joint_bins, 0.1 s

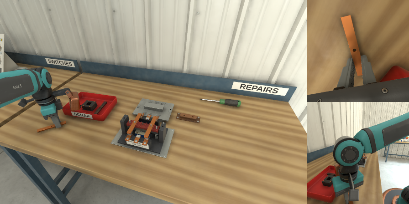R joints -35 -4 115 0 70 78, 498 305 14, 0 0 -100, 69 73 0, 15. Base. Camera 146 -290 515, 76 28 -59, 34 -94 -2

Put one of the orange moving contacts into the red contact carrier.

128 127 127 128 130 128 1 128 128 128
